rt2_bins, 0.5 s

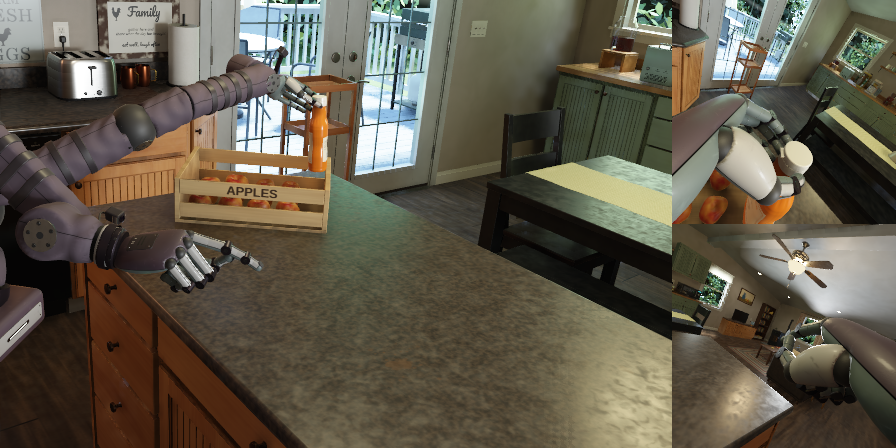R 649 -116 265, 68 18 -71, 73 -16 66, 0, tips 35 88 105, 29 118 140, 5 32 67, -9 30 61, -22 31 56. L 654 847 343, 84 26 -48, 29 -96 0, 32, tips 15 -17 139, 21 -64 141, 4 -63 141, -12 -59 136, -27 -59 121. Camera 887 -997 766, -7 92 -39, 99 12 9

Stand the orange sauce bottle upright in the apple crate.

0 128 128 128 128 128 128 255 128 128 128 128 128 128 128 128 128 128 128 128 128 128 128 128 129 125 128 129 129 217 128 128 128 128 128 128 128 128 128 128 128 128 128 128 128
